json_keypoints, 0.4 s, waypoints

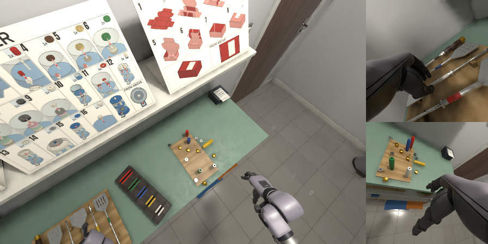R 195 -337 214, -21 0 -98, 98 3 -21, 96, tips 15 -12 123, 26 105 124, 5 106 125, -16 106 122, -40 102 103. L -4 558 67, -18 30 -94, 48 -81 -35, 20, tips 15 -30 124, 22 -64 125, 5 -66 125, -11 -41 66, -27 -38 59. Base. Camera 222 -7 992, 44 -5 -90, -11 -99 0
{"right": {"points": [219.4, -337.3, 331.0, 138.0, -338.9, 225.5, 251.5, -334.8, 201.7], "thumb": [15.0, -12.0, 123.1], "index": [25.9, 105.4, 124.4], "middle": [5.0, 106.3, 125.3], "ring": [-16.1, 106.2, 121.7], "little": [-39.7, 102.0, 103.2]}, "left": {"points": [17.8, 522.6, 179.1, 6.1, 542.2, 59.6, -13.2, 574.5, 73.5], "thumb": [15.3, -29.8, 123.8], "index": [22.0, -63.8, 125.1], "middle": [5.0, -66.0, 124.7], "ring": [-11.4, -40.6, 65.8], "little": [-27.1, -37.7, 59.4]}, "base": [0.0, 0.0, 0.000]}

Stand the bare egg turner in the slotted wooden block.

{"left": {"points": [8.6, 538.1, 152.9, -4.0, 558.1, 33.9, -21.5, 587.5, 46.2], "thumb": [15.3, -31.5, 124.4], "index": [21.9, -60.7, 125.3], "middle": [5.0, -63.6, 124.3], "ring": [-11.3, -40.3, 66.4], "little": [-27.1, -37.7, 59.8]}}
